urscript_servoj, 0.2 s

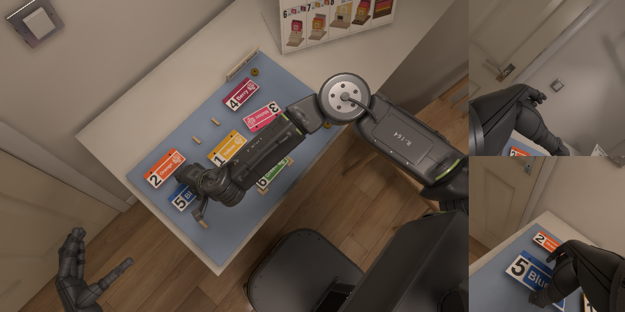R joints 95 3 -115 87 54 -59 105, 546 99 41, 0 16 -99, 100 0 0, 40, tips 13 3 105, 13 74 105, 5 36 62, -8 34 55, -18 33 50. L joints 10 57 17 115 102 -42 63, 505 291 340, 25 -97 1, -97 -25 1, 81, tips 13 10 103, 18 -89 104, 3 -89 105, -11 -90 102, -24 -88 86. Torso joints 696. Camera 342 179 868, 20 -26 -94, -74 -67 3
servoj([1.6582, 0.0607, -2.0041, 1.5233, 0.9448, -1.0244, 1.8287]) # right
rq_move(130) # right
set_thumb([0.013, 0.003, 0.105]) # right
set_index([0.013, 0.074, 0.105]) # right
set_middle([0.005, 0.036, 0.062]) # right
set_ring([-0.008, 0.034, 0.055]) # right
set_little([-0.018, 0.033, 0.050]) # right
servoj([0.1782, 0.9907, 0.2968, 2.0112, 1.7842, -0.7393, 1.0987]) # left
rq_move(0) # left
set_thumb([0.013, 0.010, 0.103]) # left
set_index([0.018, -0.089, 0.104]) # left
set_middle([0.003, -0.089, 0.105]) # left
set_ring([-0.011, -0.090, 0.102]) # left
set_little([-0.024, -0.088, 0.086]) # left
set_torso([0.696])

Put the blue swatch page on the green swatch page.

servoj([1.6296, 0.0540, -2.0146, 1.5067, 0.9155, -1.0148, 1.8414]) # right
rq_move(126) # right
set_thumb([0.013, 0.002, 0.105]) # right
set_index([0.013, 0.075, 0.105]) # right
set_middle([0.005, 0.036, 0.063]) # right
set_ring([-0.008, 0.033, 0.056]) # right
set_little([-0.018, 0.033, 0.049]) # right
